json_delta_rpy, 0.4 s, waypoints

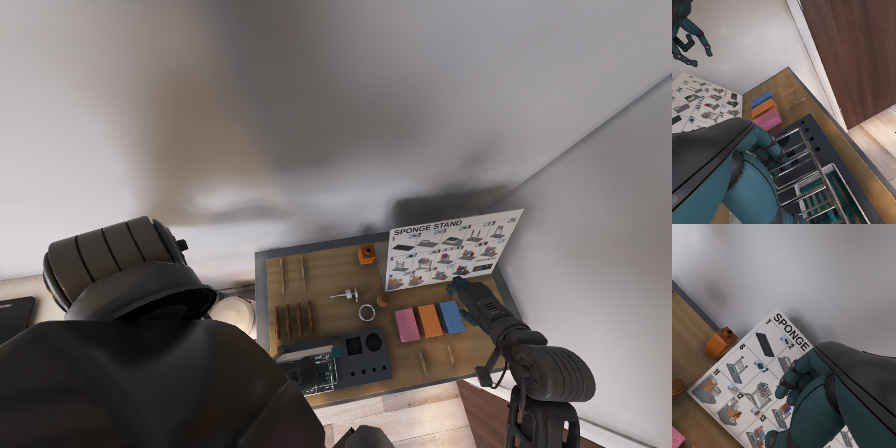R 457 -119 300, 17 -3 -99, 40 92 4, 35, tips 15 22 124, 24 71 125, 6 72 125, -10 40 66. L 48 -12 169, -2 -6 -100, -90 44 -1, 52, tips 15 -13 125, 23 -81 126, 7 -80 125, -10 -40 65. Base. Camera 197 45 888, 25 30 -92, 77 -64 0

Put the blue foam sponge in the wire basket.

{"right": {"position": {"x": 5.6, "y": -14.9, "z": -34.5}, "rotation": {"roll": 9.9, "pitch": -6.9, "yaw": -2.9}, "grip": 0.70, "thumb": {"thumb_x": 0.0, "thumb_y": -16.0, "thumb_z": 0.0}, "index": {"index_x": 0.0, "index_y": 16.0, "index_z": 0.0}, "middle": {"middle_x": 0.0, "middle_y": 15.0, "middle_z": 0.0}, "ring": {"ring_x": 0.0, "ring_y": 0.0, "ring_z": 0.1}}, "left": {"position": {"x": -1.3, "y": 1.3, "z": 35.1}, "rotation": {"roll": 0.4, "pitch": -1.1, "yaw": 0.8}, "thumb": {"thumb_x": 0.0, "thumb_y": 0.0, "thumb_z": -0.1}, "index": {"index_x": 0.0, "index_y": 0.1, "index_z": 0.0}, "middle": {"middle_x": -0.1, "middle_y": 0.6, "middle_z": -0.3}, "ring": {"ring_x": 0.0, "ring_y": 0.0, "ring_z": 0.6}}, "base": {"forward": -0.2, "left": 0.1, "turn_left": 0.0}}
